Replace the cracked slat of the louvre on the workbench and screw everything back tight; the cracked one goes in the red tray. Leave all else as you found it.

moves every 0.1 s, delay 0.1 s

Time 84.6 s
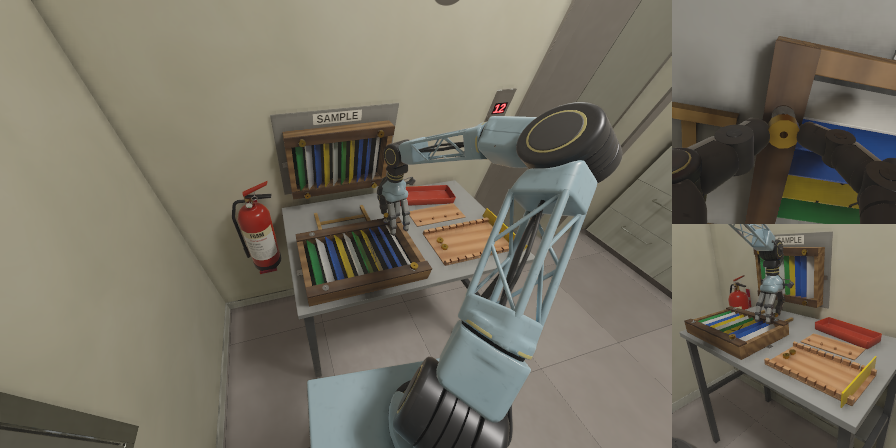C545 R551673439500600500536500407020t500477675i530595676m500520677r470597676e596553346

R511487497500524500500e503493491
R519491497499536500500e497487490
R523495496499545500500e491483490
R526498495499552500500e490483490
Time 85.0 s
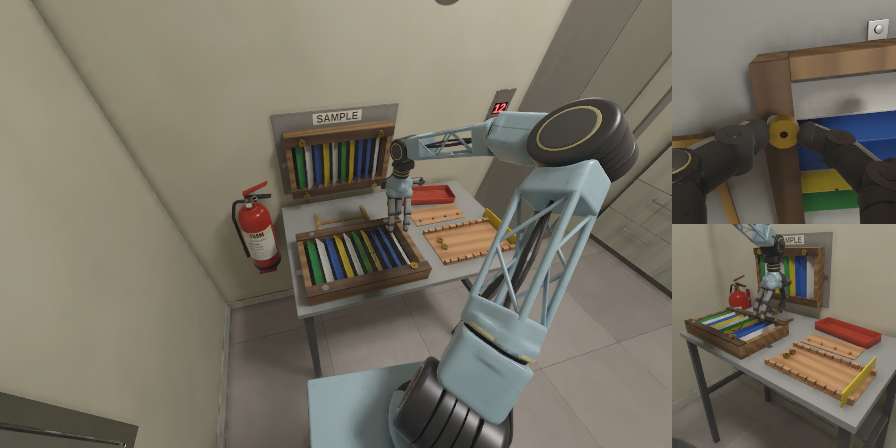C545 R558670438500600500491500400020t500477675i530595676m500520677r470597676e596549342

R527499494499554500500e489484490
R528499494499555500500e488485491
R528499495499556500500e488486492
R528499495500556499500e488487493
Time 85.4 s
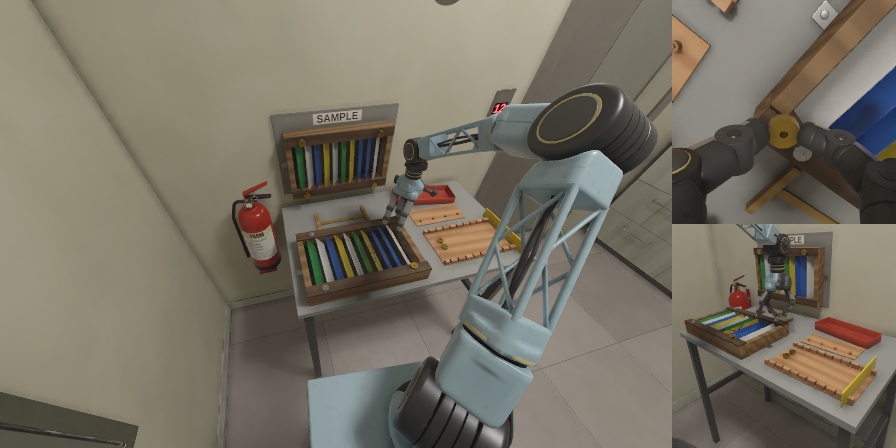C545 R569669436499600499424499435020t500477675i530595676m500520677r470597676e592542339

R528500495500555499500e488488494
R528500495500555500500
R528500495500555500500
R528499494500555500500
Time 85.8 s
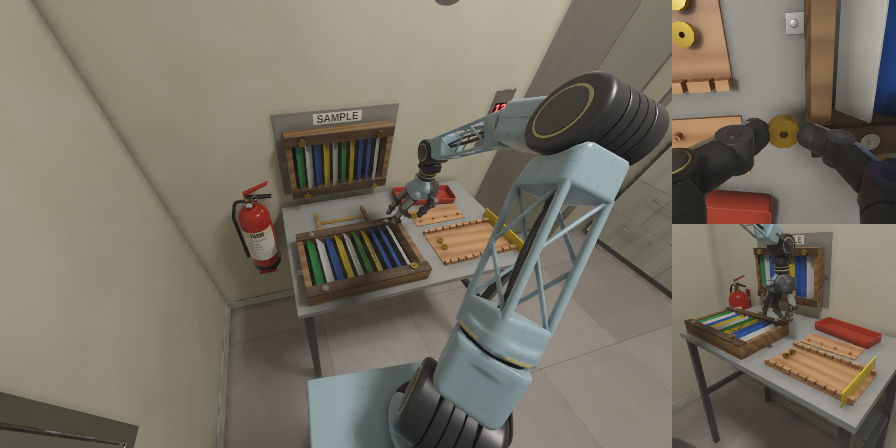C545 R581670433499600500401499515020t500477675i530595676m500520677r470597676e587538336

R527499494500555500500
R528499494500555500500
R528500495500555500500
R528500495500555500500
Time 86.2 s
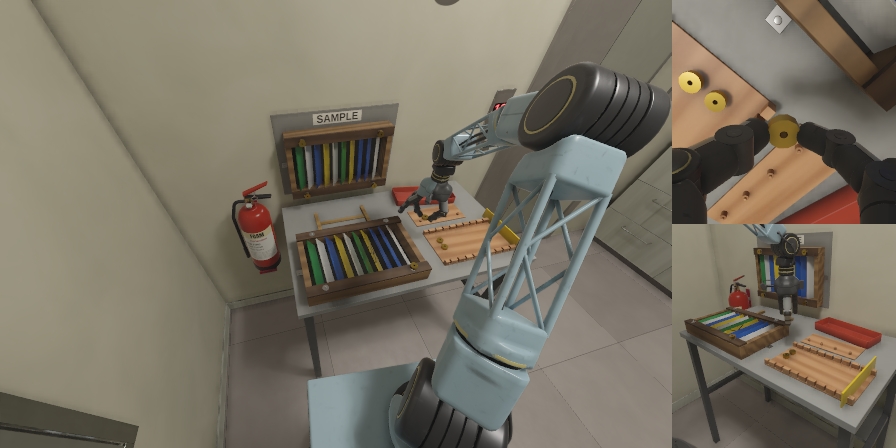C545 R592670431499600501440499580020t500477675i530595676m500520677r470597676e582535336

R528500495500556500500
R527499495500556500500
R527499494500555500500
R527500494500555500500e492499502
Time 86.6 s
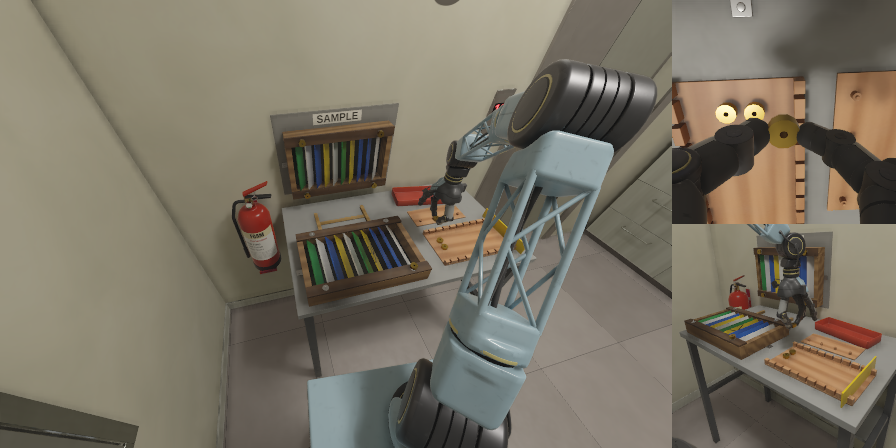C545 R602669429500600501504499600020t500477675i530595676m500520677r470597676e577534337

R528500494501555500500
R528501494500554499500
R526502495500552499500
R522508496500547500500
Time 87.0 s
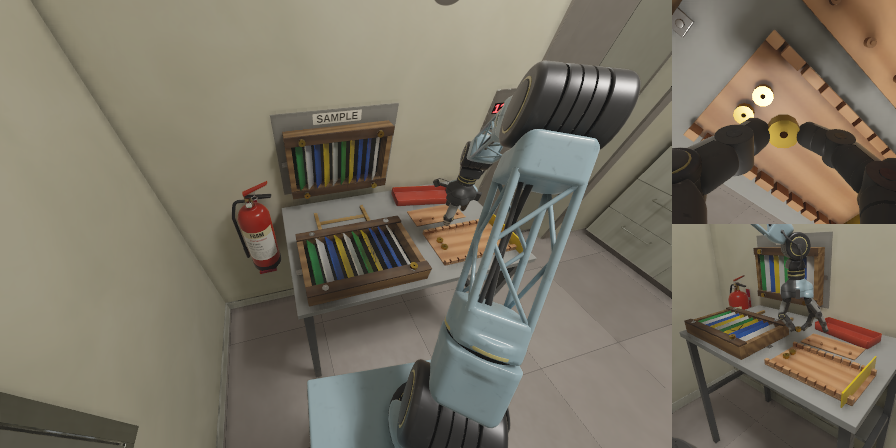C545 R613670427501600501571498570020t500477675i530595676m500520677r470597676e573535339

R520514497500540500500
R515522497500530499500
R511529497500522499500
R508533498500517499500
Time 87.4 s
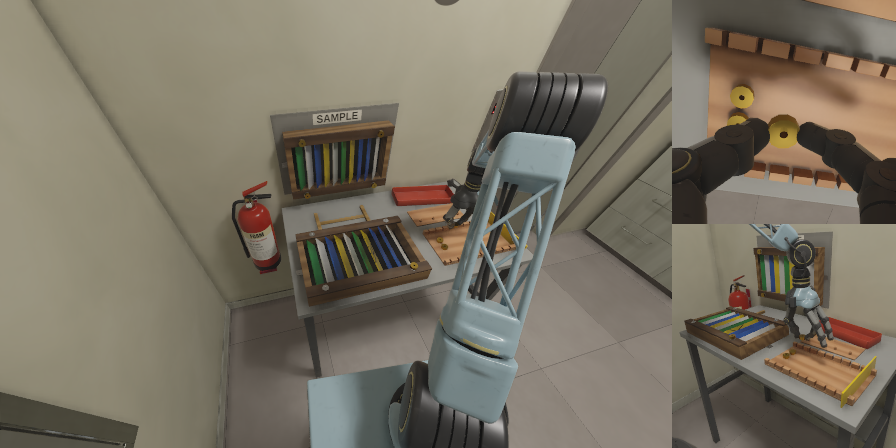C545 R620679425502600500596498528020t500477675i530595676m500520677r470597676e572539345

R507534498500514500500
R505530499501511500500
R504525498501509500500
R503517499500506499500
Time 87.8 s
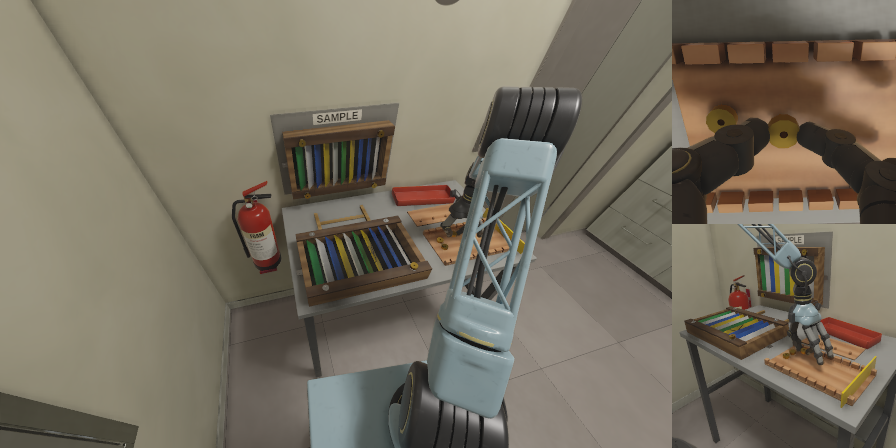C545 R622690425502600500599498515020t500477675i530595676m500520677r470597676e574545350

R501513500
R501507501
R501503500501500500500
hold
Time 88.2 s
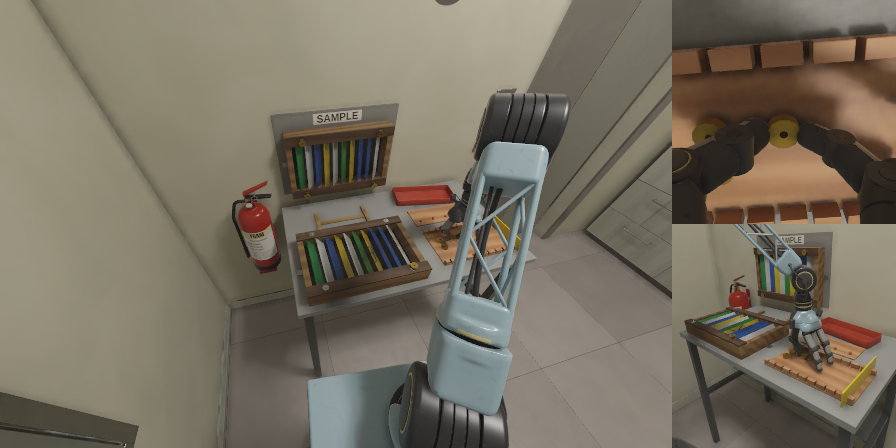C545 R622694425503600500599497512020t500477675i530595676m500520677r470597676e574547352

R499500499500501500500
hold
hold
hold
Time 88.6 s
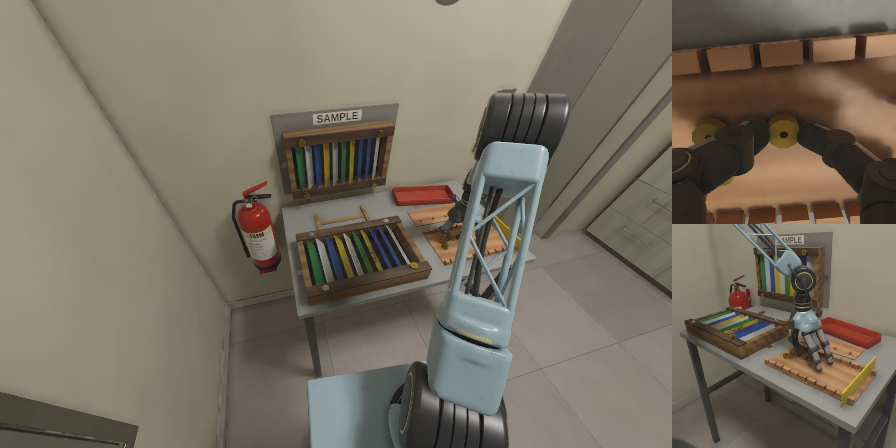C545 R622694425503600500599497511020t500477675i530595676m500520677r470597676e574547352

Rt500507498m500489496
R500499500t500501500m500499500
Rt500499500m500501500
hold
Rt500499500m500500499
R500499500t500499500
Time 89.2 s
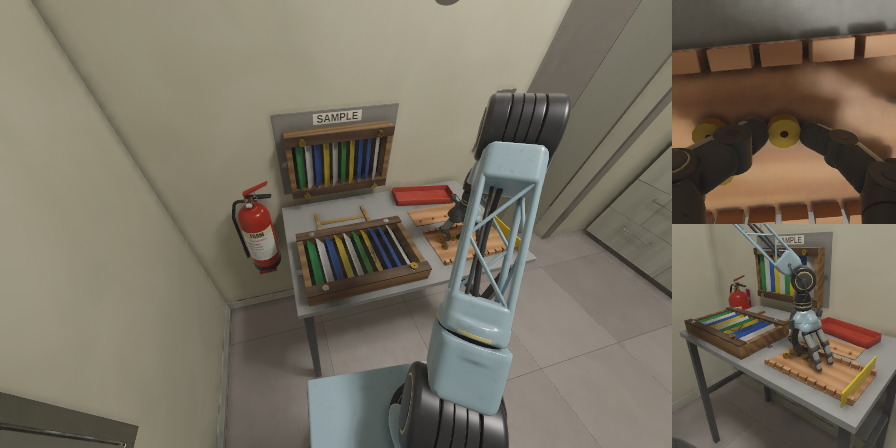C545 R622694425503600500599497511024t500475676i530595676m500522678r470597676e574547352

R500498500t500495500i500502499m500505500r500502499
R500496500t500492499i500515492m500508500r500514492
R500492500t500493500i500517491r500520487
R500488500t500496500i500516490m500504500r500520487
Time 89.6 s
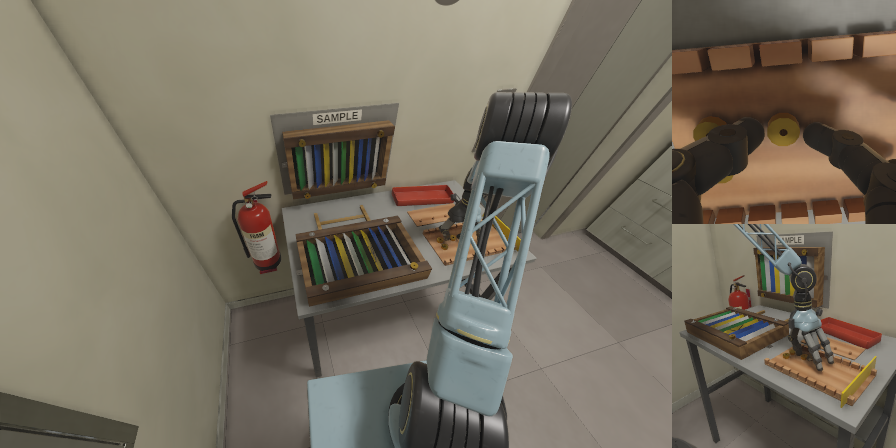C545 R622692425503600500599497511036t500469675i530606671m500529678r470607670e573546352

R500482500i500515489r500515489
R500478500i500513490r500510492
R500474500i500510492
R499473500e499488487
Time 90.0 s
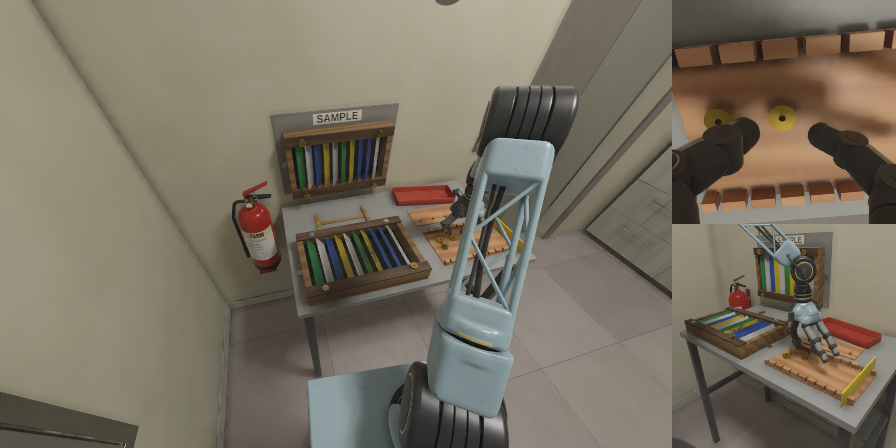C545 R622684425503600500599497511038t500468676i530622659m500530678r470623659e572542349

R498472500500501501500i500502498r500502498e498487487
R497473498500503501500e495487488
R492476493500510500500i500501499e488485488
R484481486500518500500
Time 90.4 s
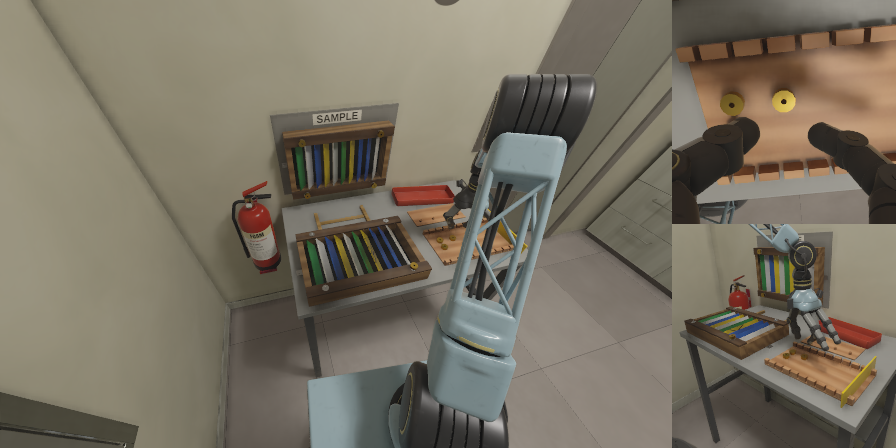C545 R621674424502600500600498505038t500468676i530624657m500530678r470625657e570537343

R473486478500529501500
R466491471500537501500
R461496467499543501500
R459499465499546501500
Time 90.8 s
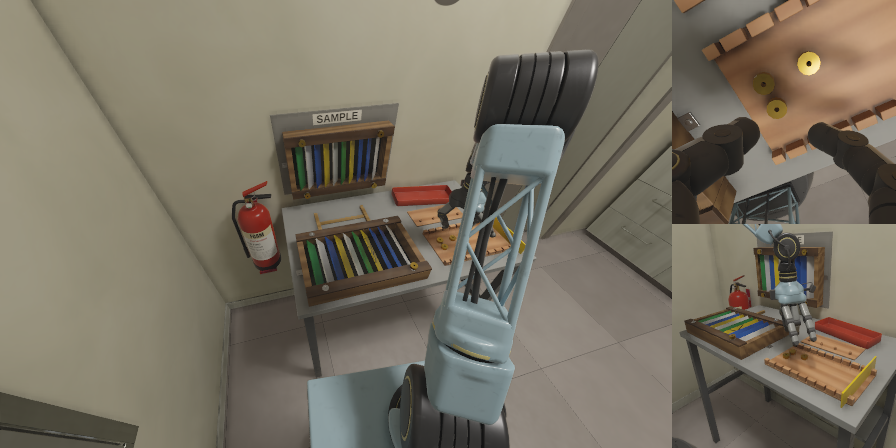C545 R606669412501600500587499452038t500468676i530624657m500530678r470625657e558529337

R459500464499546501500
R459500465500546500500
R459500465500545500500
R460500466500544501500
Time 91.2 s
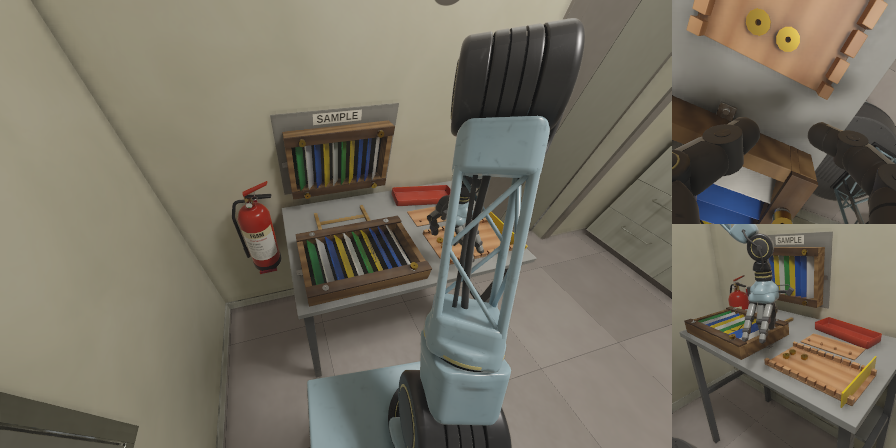C545 R592669400501600500548500412038t500468676i530625657m500530678r470625657e544522328

R462500467500543501500
R462501467499543501500
R462502468499542500500
R465503470499539500500
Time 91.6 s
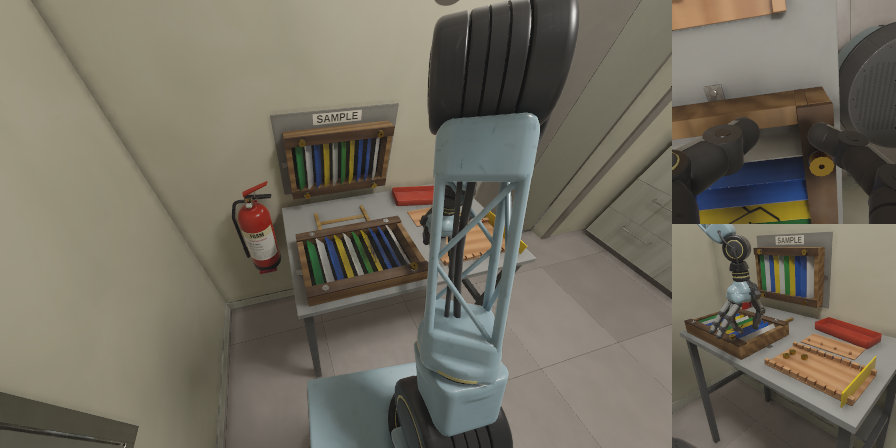C545 R576670386500600500490500400038t500468676i530625657m500530678r470625657e532517319

R470504474500534500500e484493480
R478504481500525501500e488496487
R486504488500516501500e487500495
R493503494499508500500e488502501
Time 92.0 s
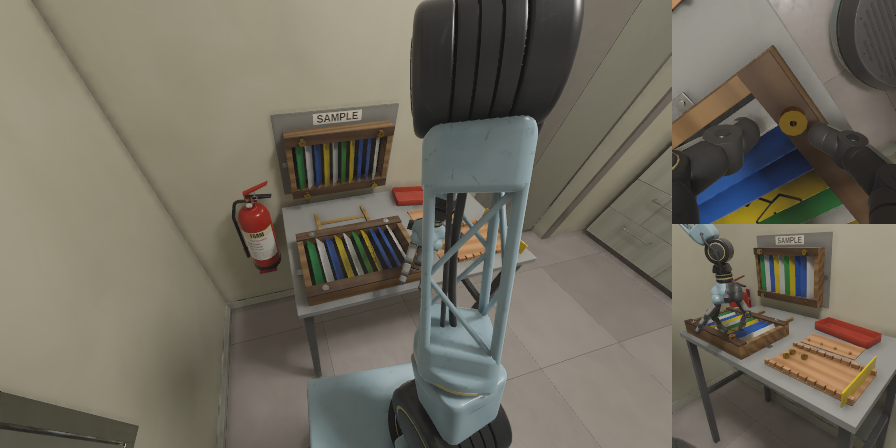C545 R567671378500600501454501411038t500468676i530625657m500530678r470625657e526515313

R497502498e493502502
Re498501502
hold
hold
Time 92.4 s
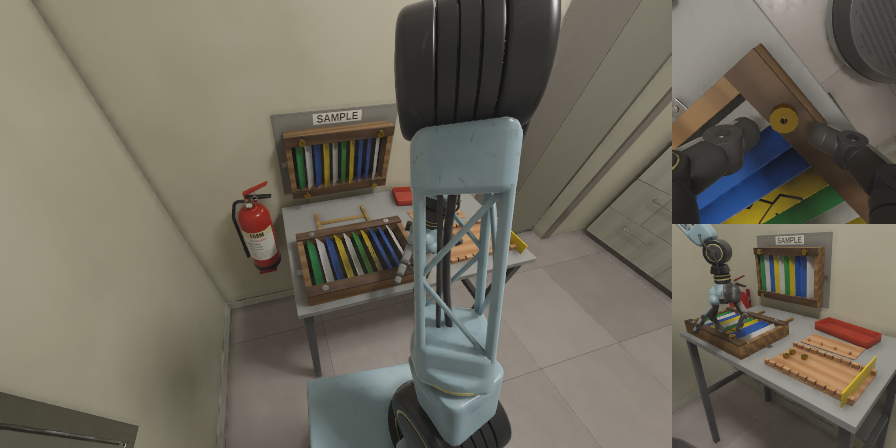C545 R566672378500600500452500412038t500468676i530625657m500530678r470625657e524516313

R500504500500496500500e496503504
R500508500500492501500e492505509
R499513500500492501500e489508514
R500514500500494500500e489509515
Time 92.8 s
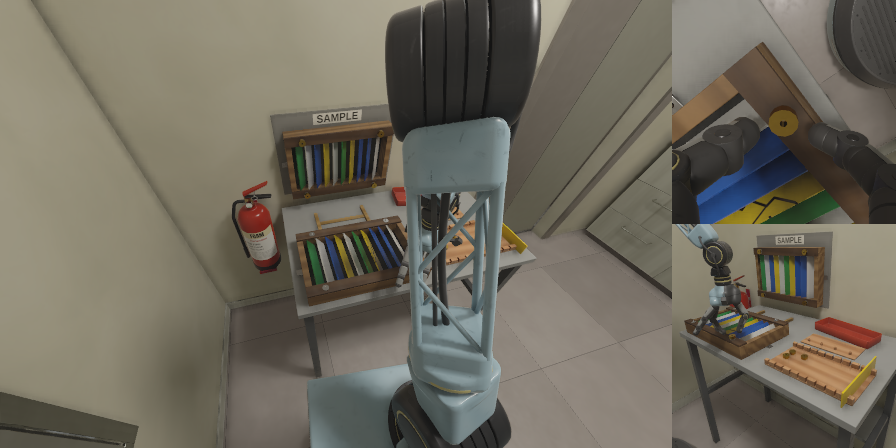C545 R566674378500600500459500409038t500468676i530625657m500530678r470625657e522517317

R500512499e492507512
R500507500e497504506
Re499501502
hold
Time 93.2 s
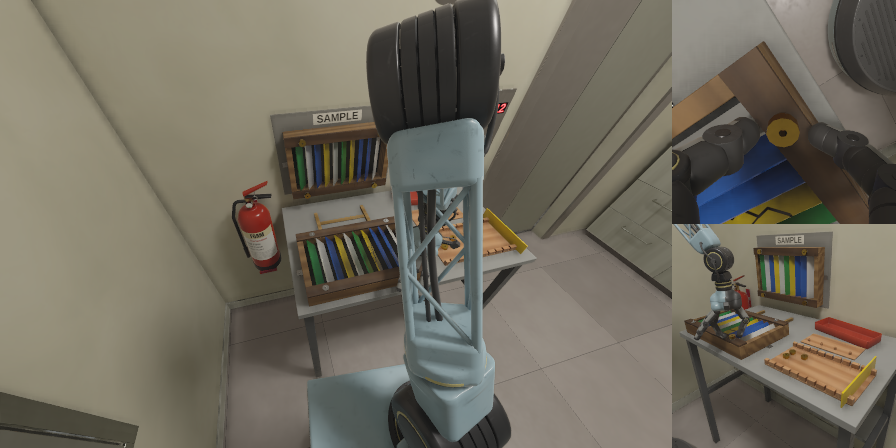C545 R566678378500600500461500408038t500468676i530625657m500530678r470625657e520519320

hold
hold
R500501499t500501500m500499500
Rt500504500m500496500
hold
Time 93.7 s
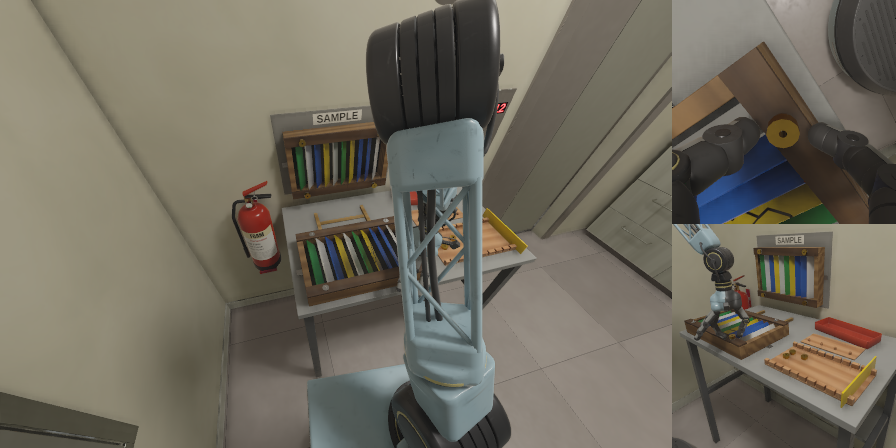C545 R566678377500600500461500408035t500470676i530625657m500528678r470625657e520520320

Rt500504500
Rt500504500m500496500
Rt500504500
Rt500504500m500496500
R501500500500497500500t500499500m500496500
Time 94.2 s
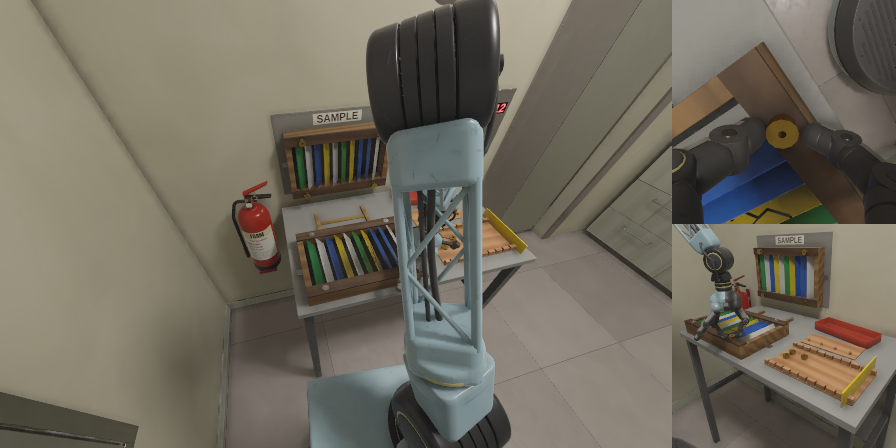C545 R566678378500600500461500408027t500474676i530625657m500524678r470625657e520520320

R500500500500481500500
R500500500500463500500m500496500
R500500500500452500500t500506499i500499501m500493498r500499501
R501500500500450500500t500518494i500495505m500476490r500494505
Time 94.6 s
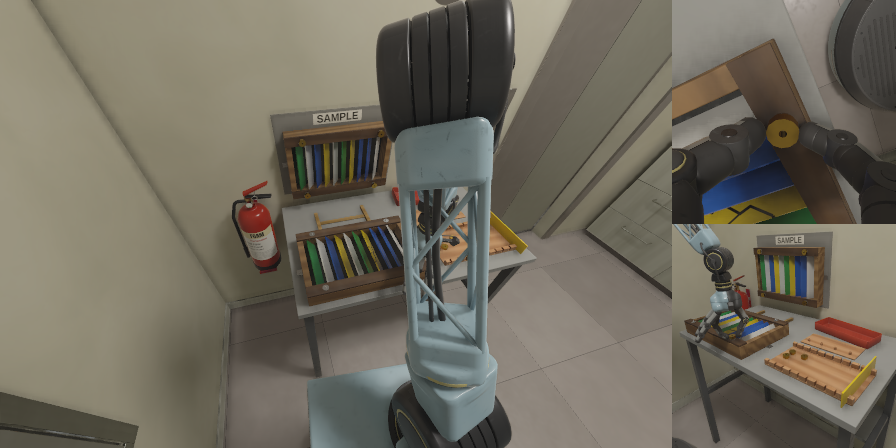C545 R566678378500600500493500400025t500473676i530625657m500521678r470625657e525518319

R500500500500450500500t500528488i500493506m500462479r500493506
R500500500500453500500t500529487i500493506m500458476r500492506
R500499500500469500500t500529487i500492506m500458476r500492506
R500499500i500492506r500492506
